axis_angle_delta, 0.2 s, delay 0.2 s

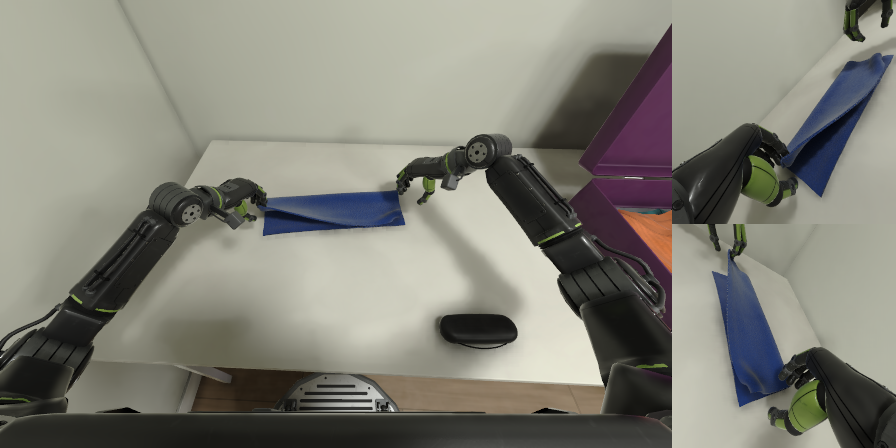R 584 -205 91, 4 3 -100, 67 74 5, 41, tips 15 19 124, 21 74 125, 4 75 125, -13 75 121, -27 77 109. L 531 207 87, 22 -11 -97, -88 41 -24, 26, tips 15 -26 125, 21 -67 125, 4 -67 125, -13 -68 122, -28 -70 109. Base. Head 0 52. Camera 98 0 585, 62 0 -79, 0 -100 0

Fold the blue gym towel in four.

right position: 0.0 0.0 0.0; gripper: 4.1; thumb: 0.0 0.0 0.0; index: 0.0 0.1 0.0; middle: 0.0 0.0 0.0; ring: 0.0 0.0 0.0; little: 0.0 -0.1 -0.1
left position: -0.4 -0.1 -0.7; rotation: -0.12 0.99 -0.06 0.3; gripper: 2.6; thumb: 0.0 0.1 0.0; index: 0.0 0.0 0.0; middle: 0.0 -0.1 0.0; ring: 0.0 0.0 0.0; little: 0.0 0.0 0.0
head: -0.1 0.1
